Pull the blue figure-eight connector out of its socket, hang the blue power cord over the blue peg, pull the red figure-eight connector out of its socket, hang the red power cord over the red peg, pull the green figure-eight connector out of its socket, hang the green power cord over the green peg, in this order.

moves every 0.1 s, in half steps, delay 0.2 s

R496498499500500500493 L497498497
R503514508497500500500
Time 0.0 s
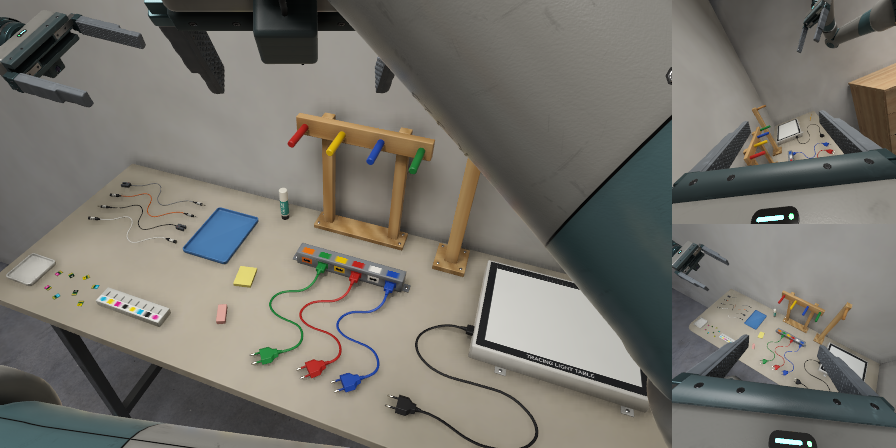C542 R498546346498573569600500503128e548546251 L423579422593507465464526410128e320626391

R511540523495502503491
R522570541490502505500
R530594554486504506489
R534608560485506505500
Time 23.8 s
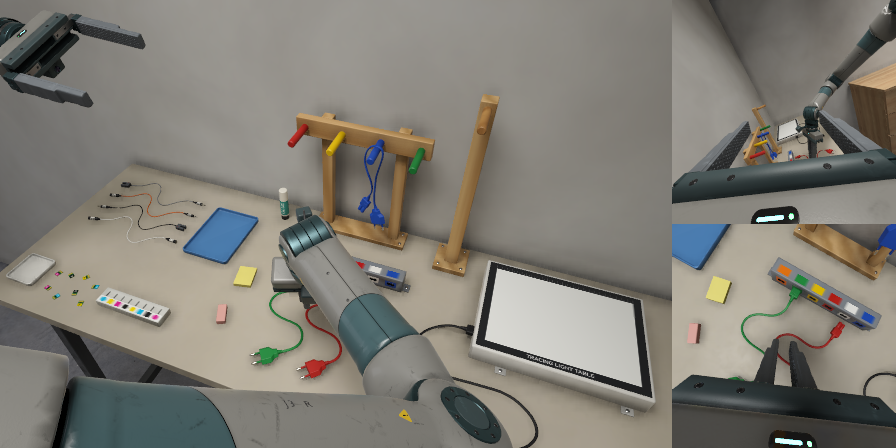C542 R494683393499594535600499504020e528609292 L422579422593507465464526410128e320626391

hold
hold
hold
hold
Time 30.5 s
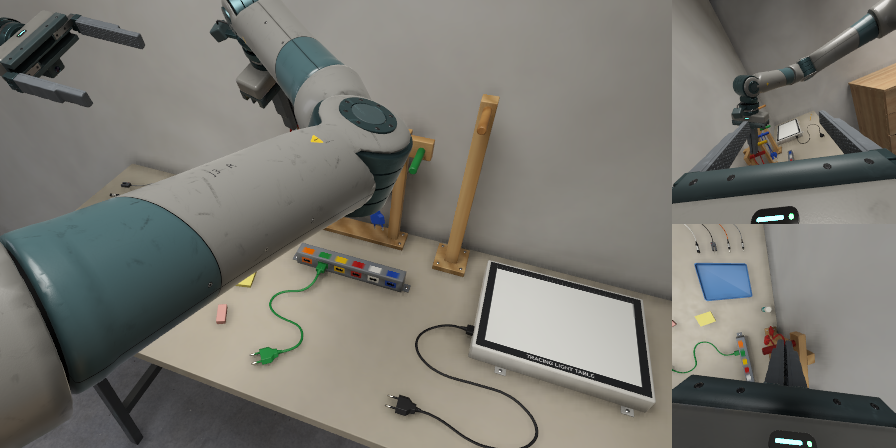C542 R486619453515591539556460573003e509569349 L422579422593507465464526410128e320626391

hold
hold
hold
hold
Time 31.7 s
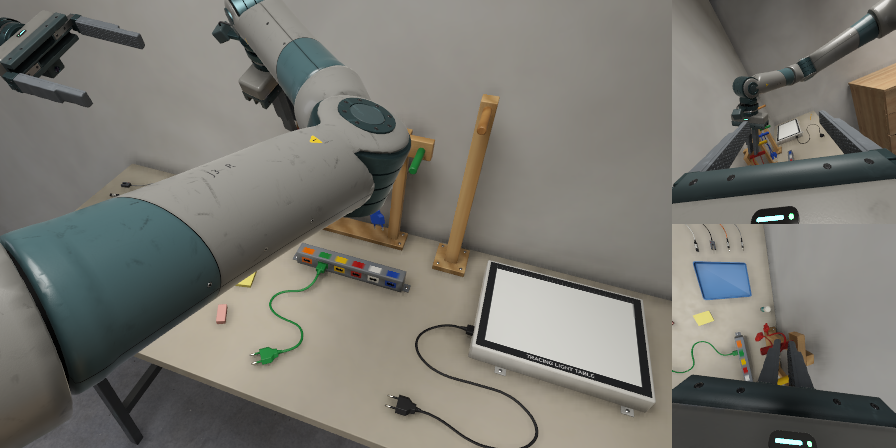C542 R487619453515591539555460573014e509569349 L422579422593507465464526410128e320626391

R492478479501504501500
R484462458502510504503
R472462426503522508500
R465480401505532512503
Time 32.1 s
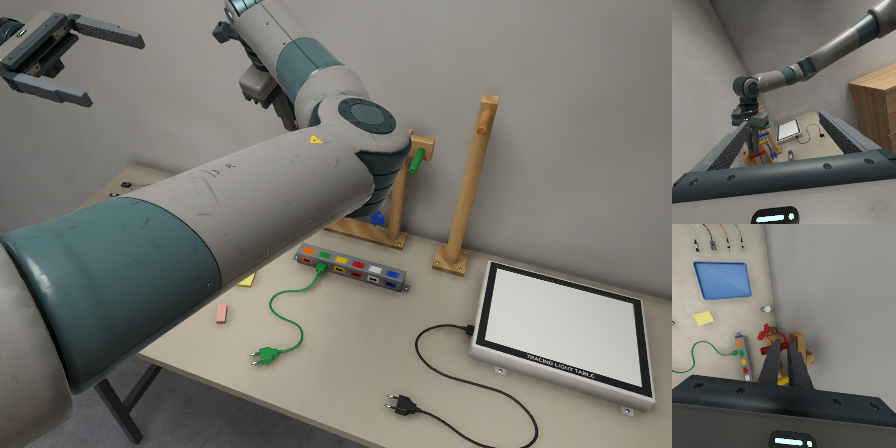C542 R486618452515591539556460572014e511568347 L422579423593507465464526410128e320626391

R468506396505538515500
R476528404505542518500
R492552425505542518500
R505570443504544520505
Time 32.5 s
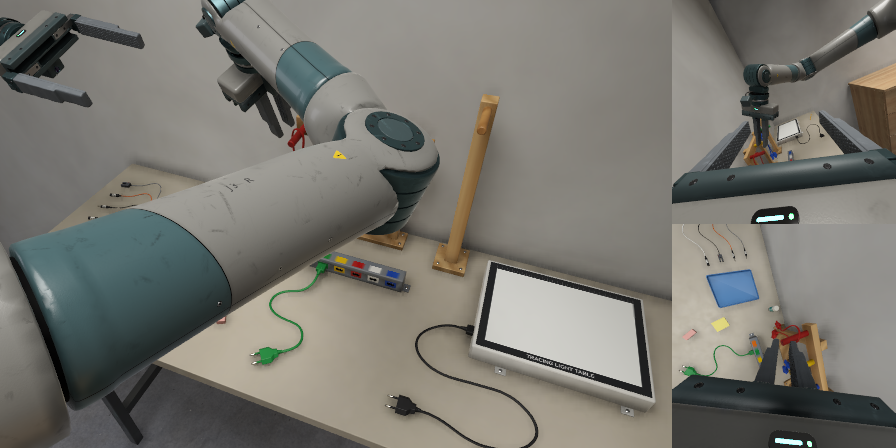C542 R481616437515591539570462560019e518572340 L422579422593507465464526410128e320626391

R516584458502544518500
R522590466504542517500
R527594470504542517500
R528596472507542517505
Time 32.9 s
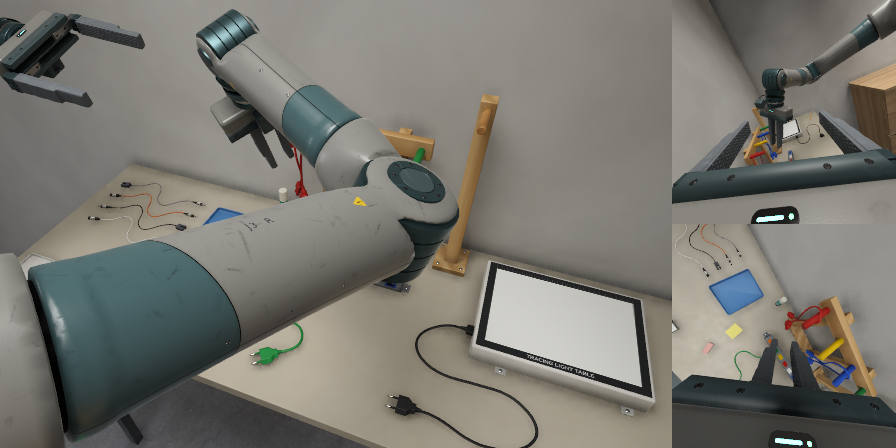C542 R482625429515591538585468542024e520580335 L422579422593507465464526410128e320626391

R528596472507544517500
R527596473507544517503
R530596473507542517500
R528596474507542517500
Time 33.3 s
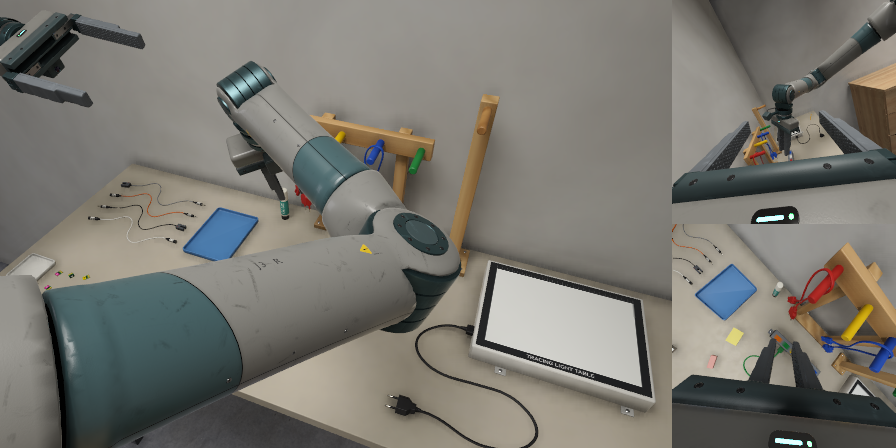C542 R487643424515592537596478516032e521593326 L422579422593507465464526410128e320626391

R528596474507542517500
R527596473507542517505
R528596472507542517500
R527592473507542517500
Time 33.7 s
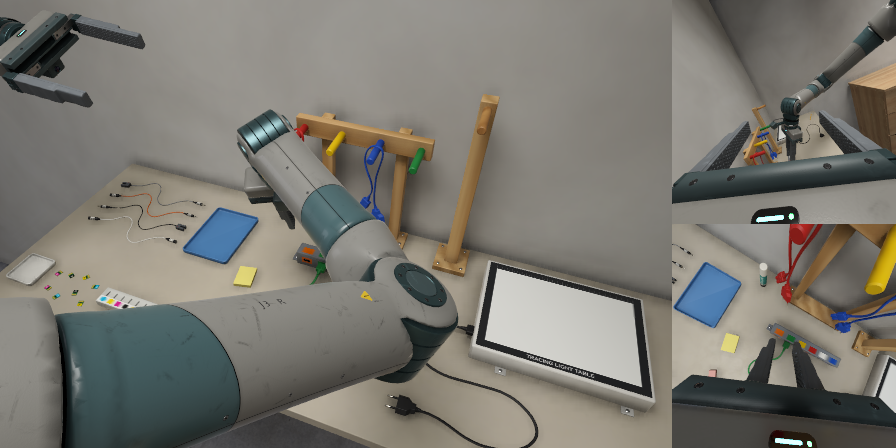C542 R492660420514592536599488491037e520603318 L422579422593507465464526410128e320626391

R523576478506534514500
R516556482505526510500
R509530490
R503512494500508503500
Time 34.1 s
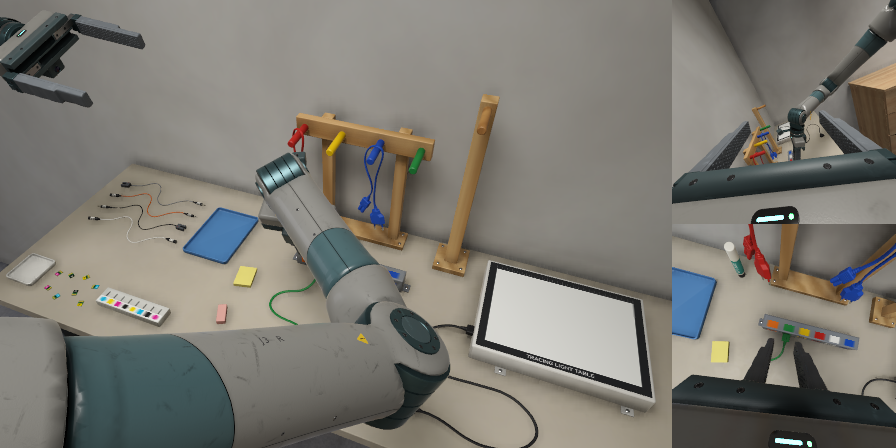C542 R496675417514592536595498470037e518611312 L422579422593507465464526410128e320626391

hold
R499500499
hold
hold
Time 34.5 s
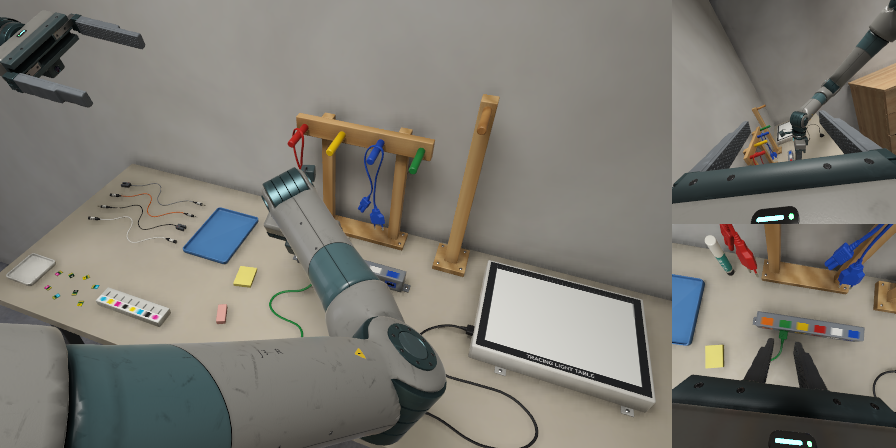C542 R497677416514592536594500465037e518612312 L422579422593507465464526410128e320626391

R502518510
R505538518501500499500
R506556524
R507558522
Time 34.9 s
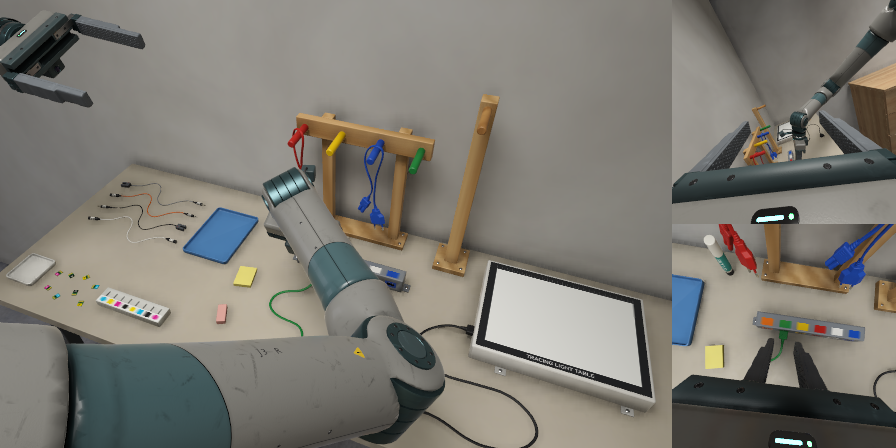C542 R497678416514592536594500465037e517612312 L422579422593507465464526410128e320626391

R504548517
R505532510
R502516504
hold
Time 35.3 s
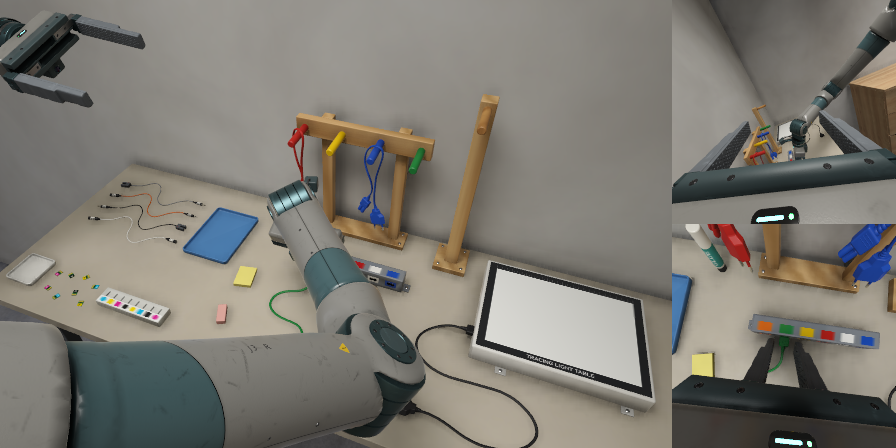C542 R499688421514592536594499465037e512615315 L422579422593507465464526410128e320626391

hold
hold
R499498499501500501463
hold
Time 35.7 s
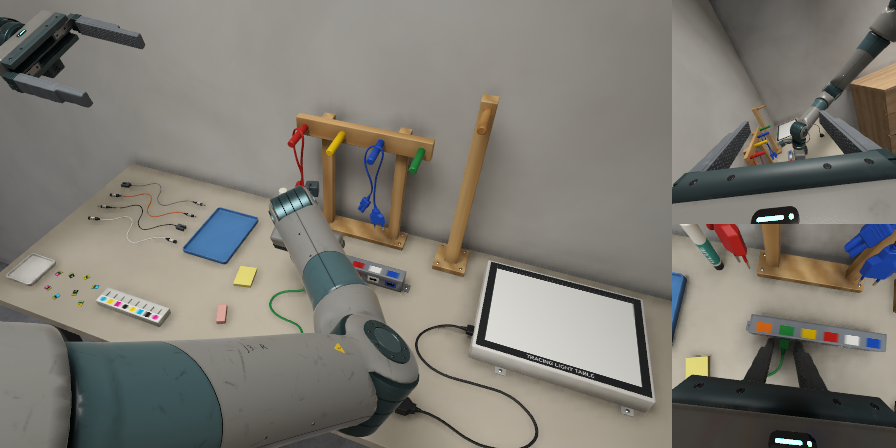C542 R499690421514592536594499465037e512615315 L422579422593507465464526410128e320626391

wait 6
R500498500
hold
hold
hold
R495498493
R493498483
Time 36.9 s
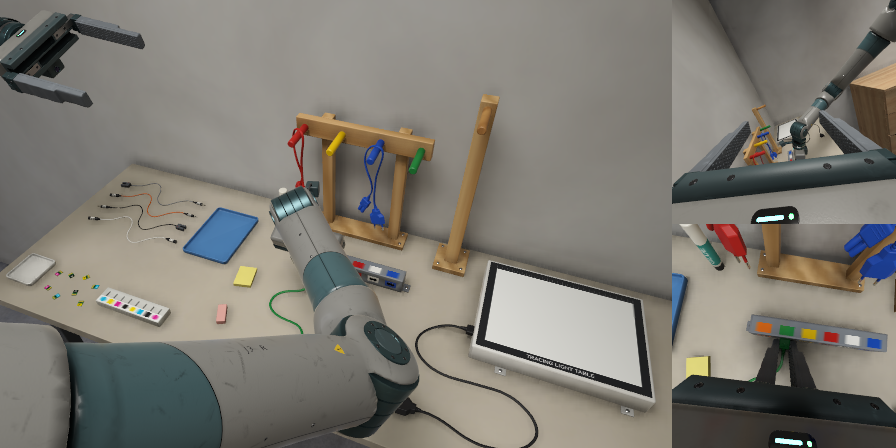C542 R499690421514592536594500465018e512615315 L422579422593507465464526410128e320626391

R487498472
R485498463
R490498451
R503500446 L497494492
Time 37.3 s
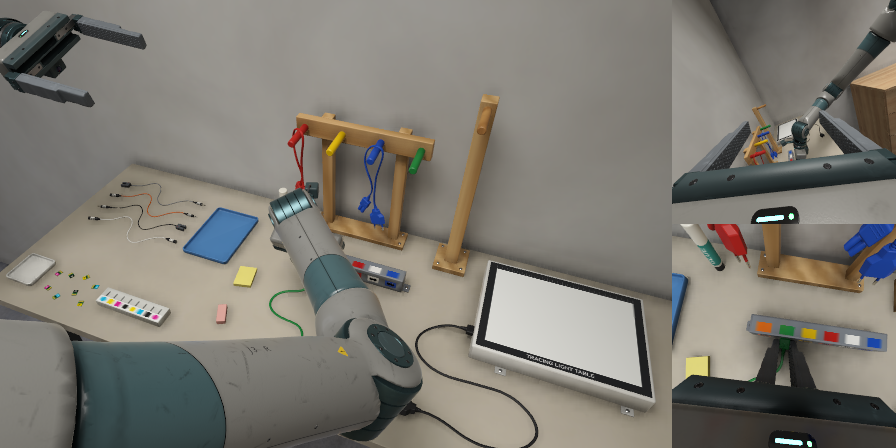C542 R498690420514591538594500465018e513616313 L423579423593507465464526410128e320626391

R527504452
R544508469
R544510478
R535506485 L501500501
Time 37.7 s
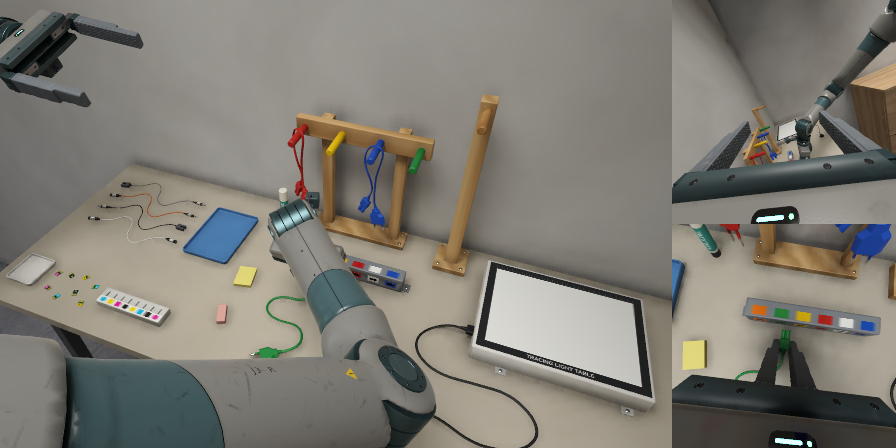C542 R500690413514592537594500465018e516616308 L422578422593507465464526410128e320626391

hold
R508498494501500499514
hold
L497498497
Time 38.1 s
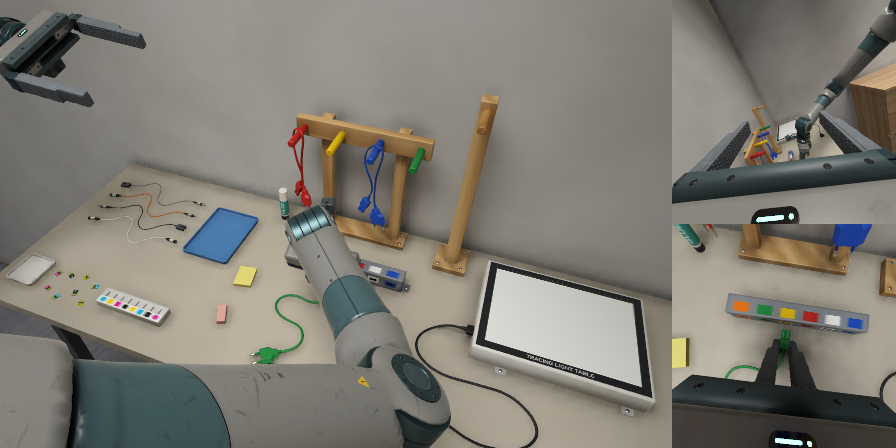C542 R506692411513592537594500465019e518615305 L422579422593507465464526410128e320626392

hold
hold
hold
hold
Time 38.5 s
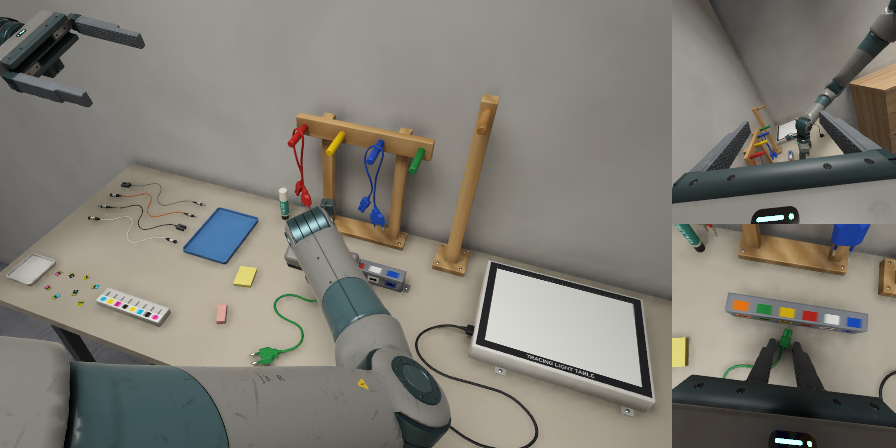C542 R506692411514592537594500465032e518615304 L422579422593507465464526410128e320626392

R492468490500498500500
R482444484499492499496
R465442476497478500500
R446462470497466500500
R433484467496456502500
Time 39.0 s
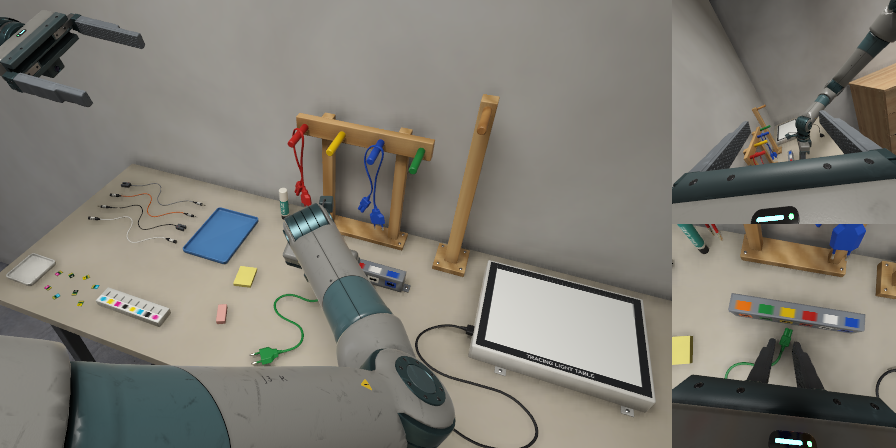C542 R505688410513592537594500466028e520614304 L422579422593507465464526410128e320626392

R427492467496454502494
R426496466496452502500e511486494
R424498464496452502497e511486497
R426498466497452500500
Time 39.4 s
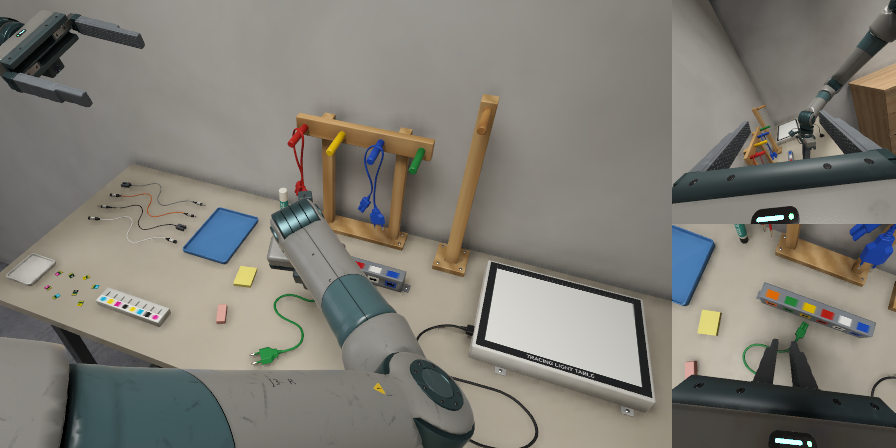C542 R494683404504593537600499490022e523611300 L422579422593507465464526410128e320626391

R429498466497452500500
R440496471497460500500
R456496480497470503500
R474498487
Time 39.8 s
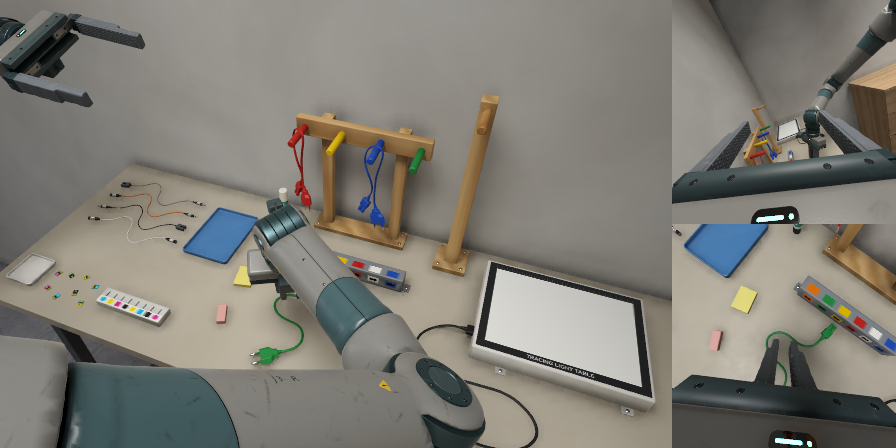C542 R482684398495594535598499518019e525610300 L422579422593507465464526410128e320626391

R487498494499492501500
hold
R497498497
hold
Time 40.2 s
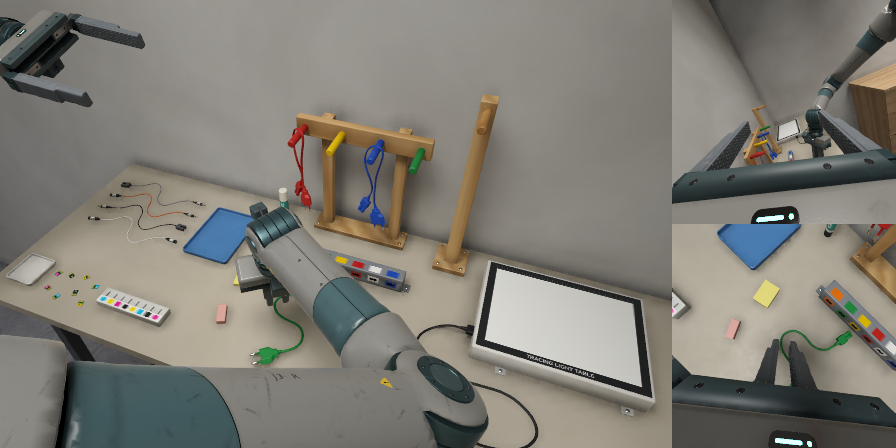C542 R478683396491594533596500528019e525609300 L422579422593507465464526410128e320626391

hold
R496514504
R492530509
R491542510
R493542507
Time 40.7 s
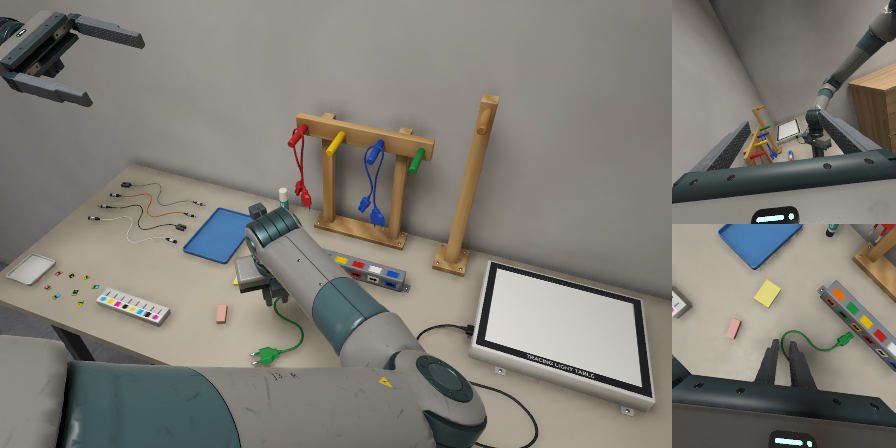C542 R477685397490594533596500528019e524610301 L422579422593507465464526410128e320626391

R496532504500500500500
R497522503
hold
hold
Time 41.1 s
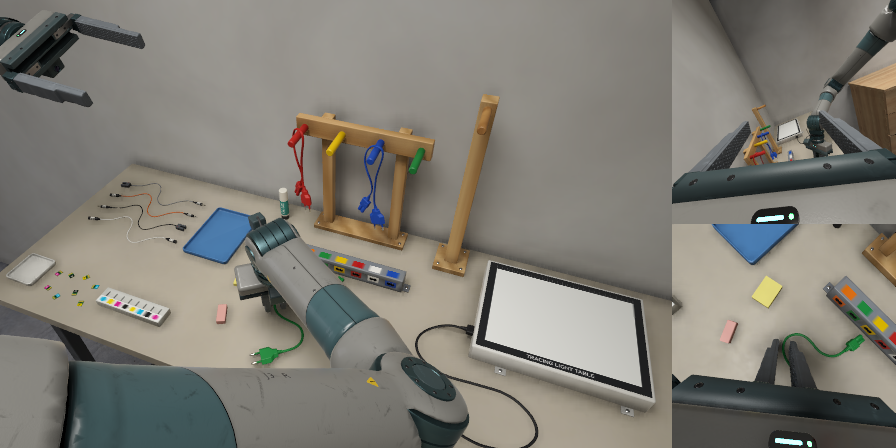C542 R476692398490594533596500528019e521613302 L422579422593507465464526410128e320626391

hold
R500498497500500500481
hold
hold
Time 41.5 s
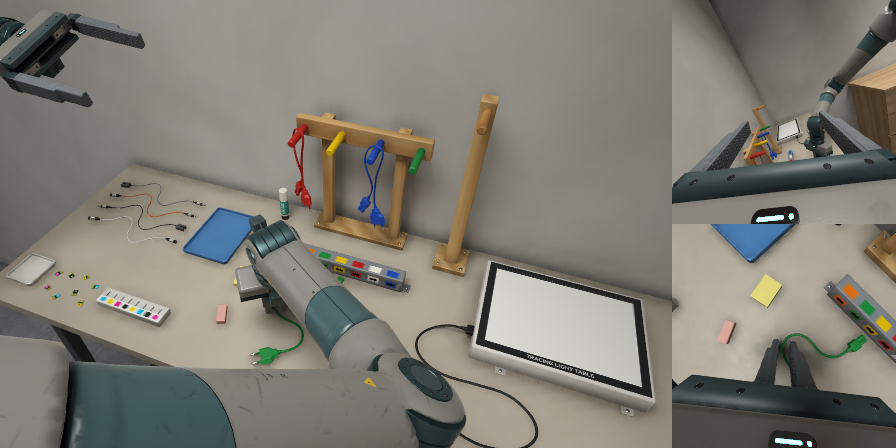C542 R476692398490594533596500528008e521613302 L422579422593507465464526410128e320626391

hold
hold
R499498499
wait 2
R500468497
R501436499500498497500
R507400501501492493500
R513380501501484487500
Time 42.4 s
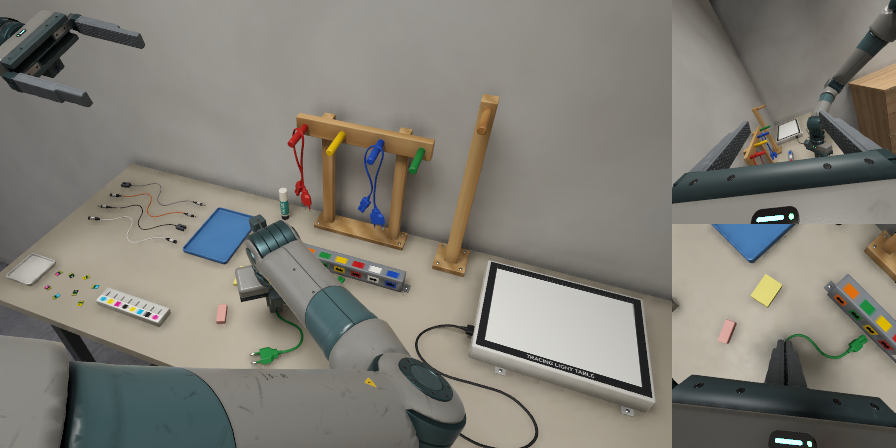C542 R476692398490594533596500528002e521613302 L422579422593507465464526410128e320626391

R517370502501480484500
R518366500502478483500
R520366502500478482500e531426528
R520366502500476482500e529422531
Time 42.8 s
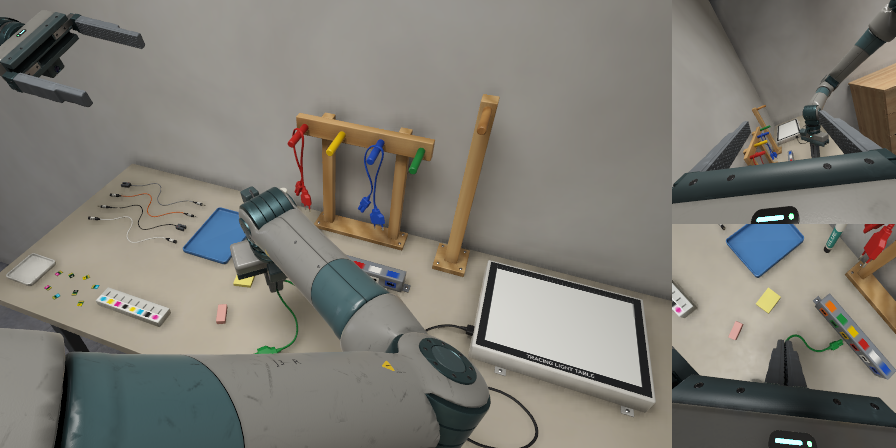C542 R478674399494594533594494535002e526605304 L422579422593507465464526410128e320626391

R523366504500476482500
R529366504500476482500
R541372508502476480500
R557380511502476480500
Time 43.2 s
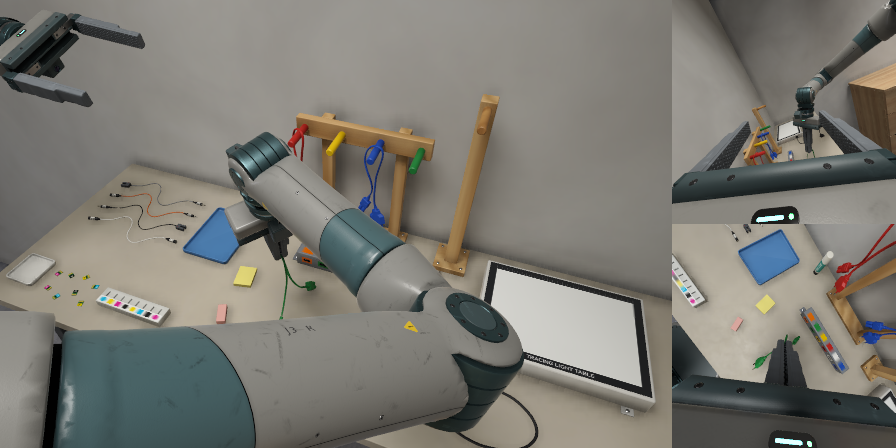C542 R482649399500594534586483548002e533590309 L422579422593507465464526410128e320626391

R579396517502476480500
R596412522502478480500
R610430524502480483500
R620446528502480483500
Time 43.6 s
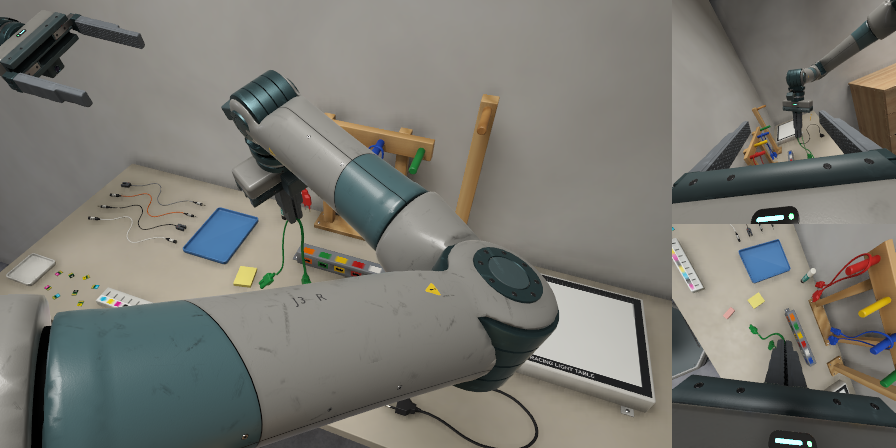C542 R492630402506593535576473559002e537578309 L422579422593507465464526410128e320626391

R625458529503482484500
R628466529503482484500
R629468530502484486500
R625470529502484486500
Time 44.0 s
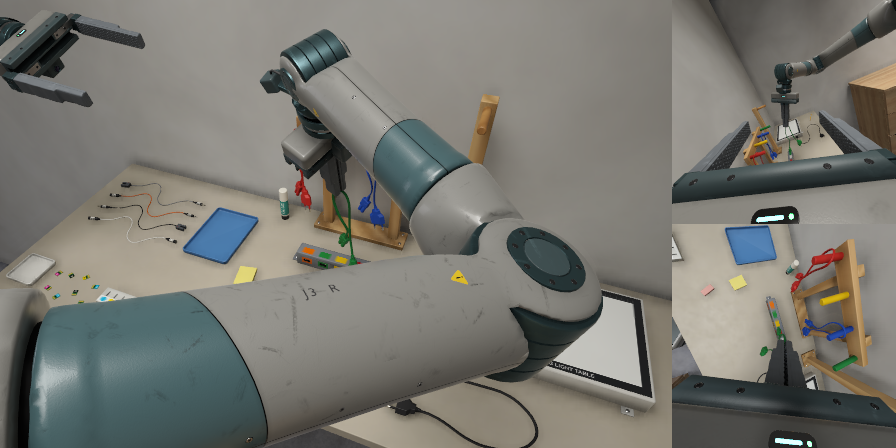C542 R509622406510592537567467566002e539572306 L422579422593507465464526410128e320626391

R603476523502488489500
R576482517504490490500
R543488509
R519492503501498496500
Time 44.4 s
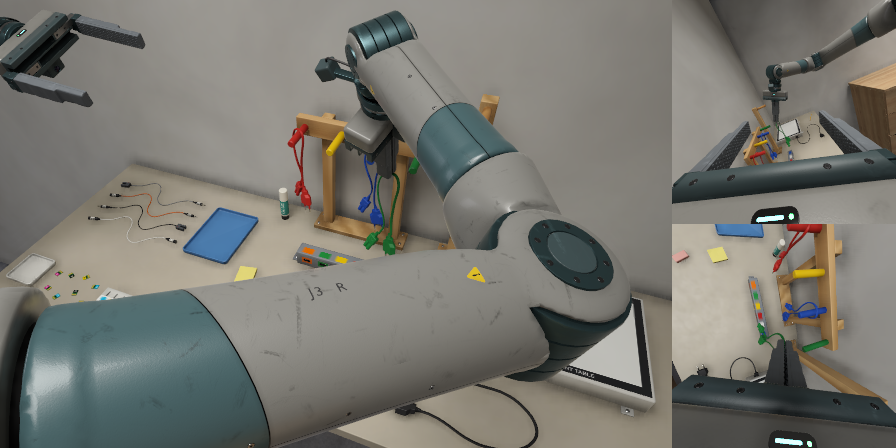C542 R532617412514591539558461572002e541568304 L422579422593507465464526410128e320626391

hold
hold
hold
hold
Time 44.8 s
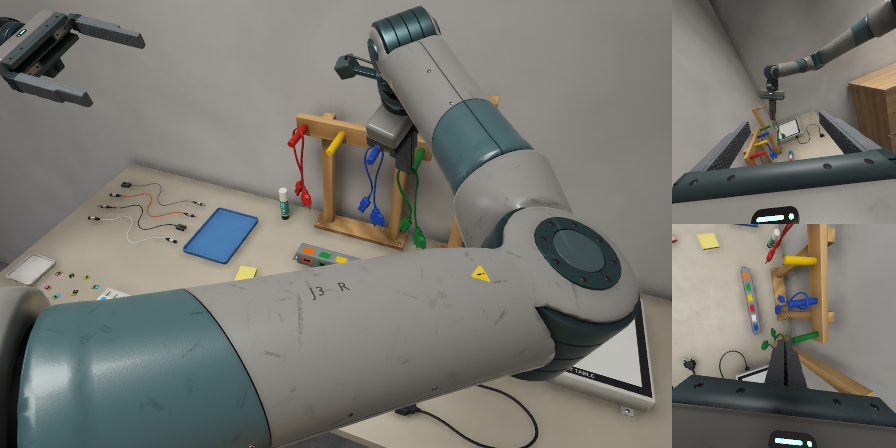C542 R536616413515591540555459572002e541567304 L422579422593507465464526410128e320626391

hold
hold
hold
hold
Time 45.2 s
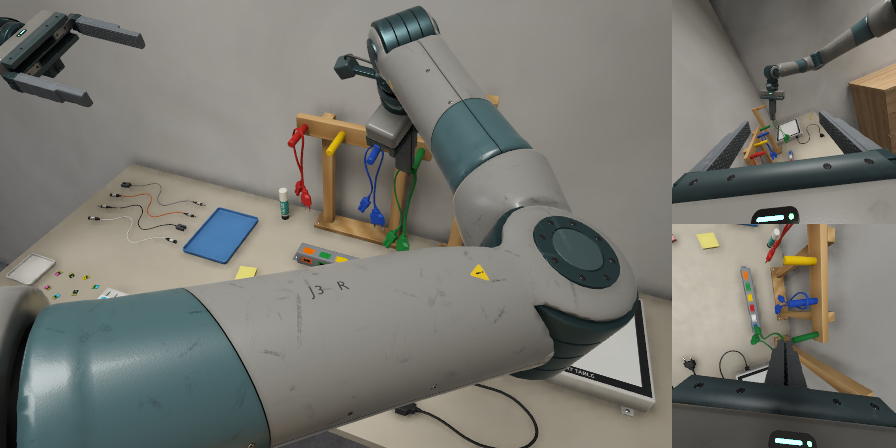C542 R536616413515591540555459572002e541567304 L422579422593507465464526410128e320626391

R505500518
R515504540
R525506565
R530510578
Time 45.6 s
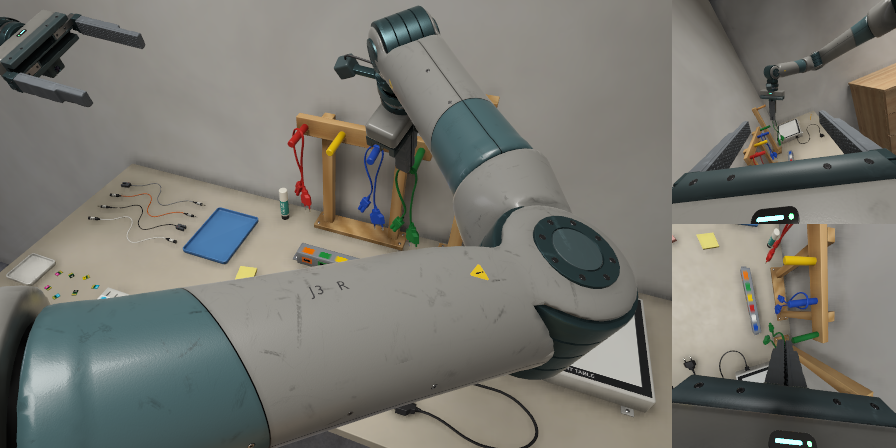C542 R536616415515591540556459572002e540567306 L422578422593507465464526410128e320626391

R528512574
R523514561
R515512540501500499500
R508510524
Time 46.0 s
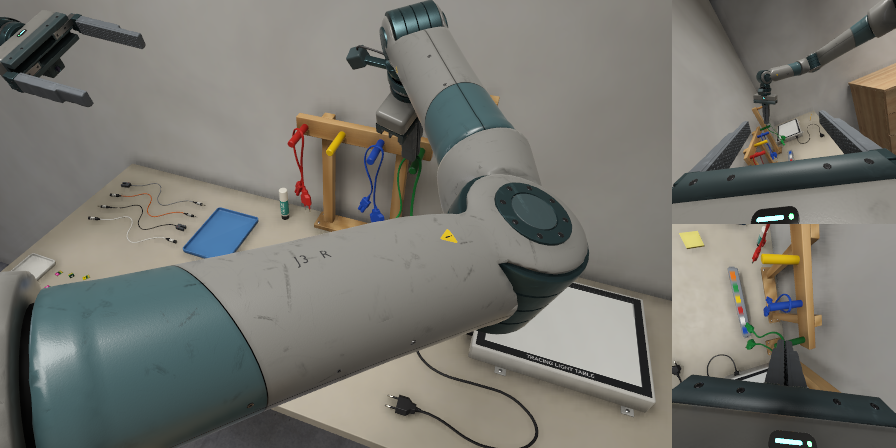C542 R541618427514591539556460573002e535568317 L422579422593507465464526410128e320626391

R505504510
R500500503500500500512
R500498500500500500500
R499498499
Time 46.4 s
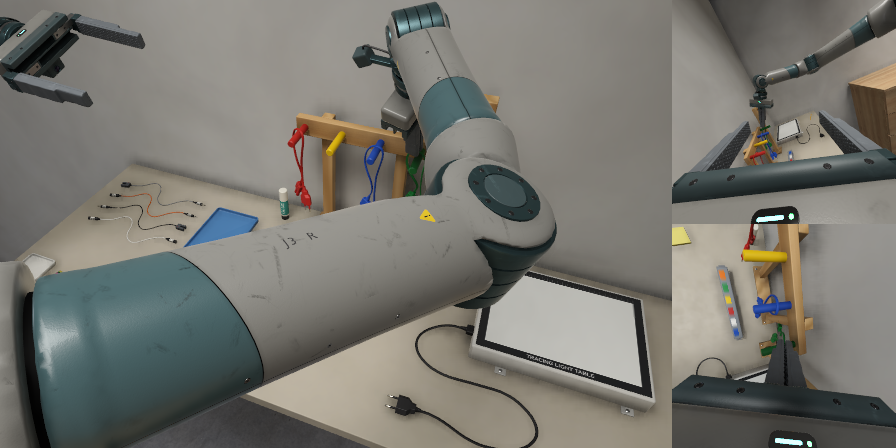C542 R543620432515591539555459573002e534568320 L422579422593507465464526410128e320626391

hold
hold
hold
hold
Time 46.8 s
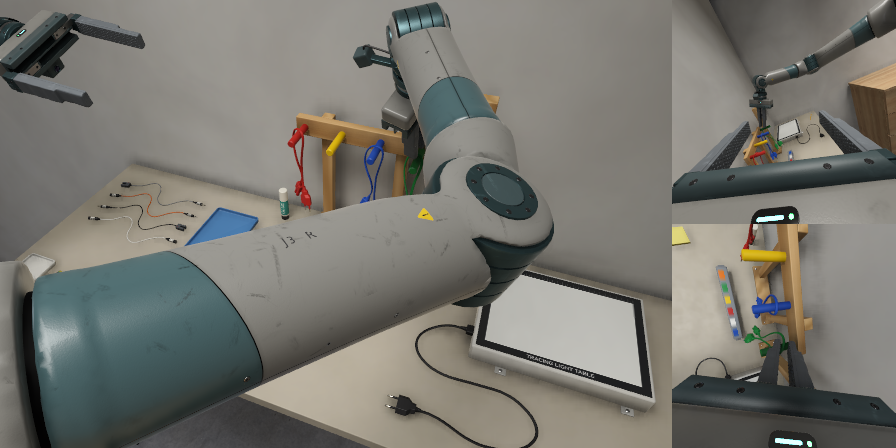C542 R543620432515591539555460573014e534568320 L422579422593507465464526410128e320626391

R492474482500500500505
R484452461500500500526
R471440425
R459448396500500500521
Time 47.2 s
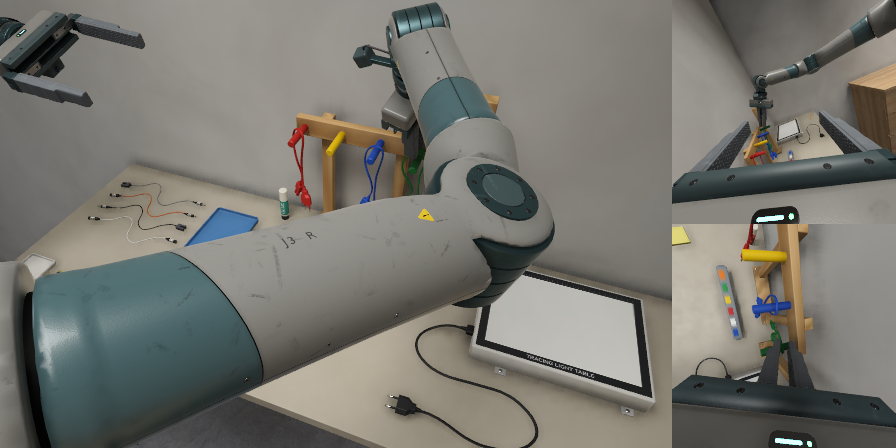C542 R542619431515591539555460573034e535567318 L422579422593507465464526410128e320626391

R451458378
R449466374500500500508
R456474393e528484421
R466482421e518488444
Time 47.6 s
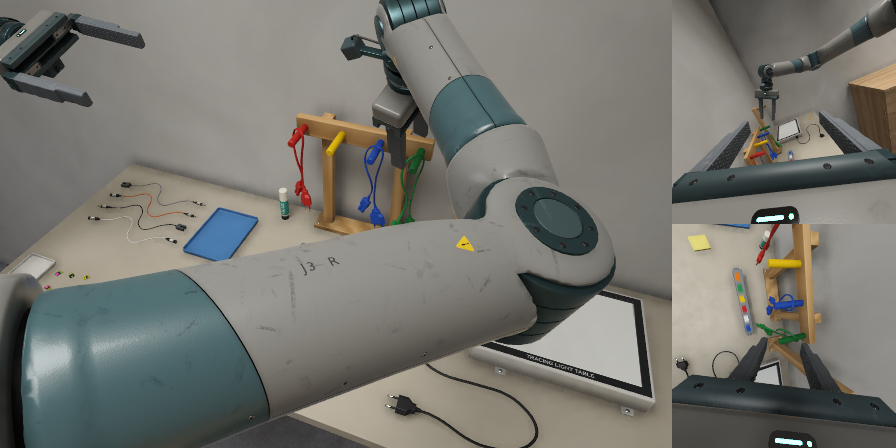C542 R537611417515590540555459572061e540565307 L422579422593507465464526410128e320626391

R479490454
R488494478
hold
hold
